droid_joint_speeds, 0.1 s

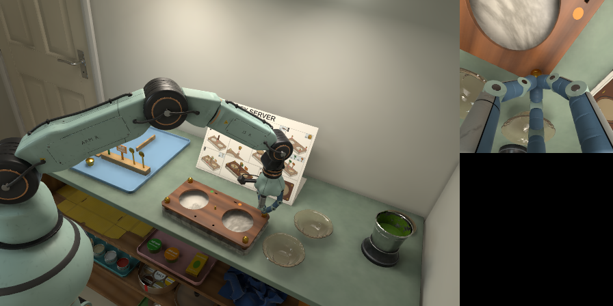R joints 44 58 60 5 58 -45, 462 -462 76, 0 0 -100, 100 -3 0, 0, tips 0 -7 145, 7 4 145, -7 4 145. Torso joints 308. Base. Camera -315 -695 831, 74 36 -56, 48 -87 7

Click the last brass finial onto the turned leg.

[-0.09, -0.28, 0.35, 0.00, -0.07, -0.09, 0.86, 0.000, -0.091, 0.001, 0.082, 0.046, 0.006, -0.073, 0.048, 0.007, 0.000, 0.000, 0.000, 0.00]
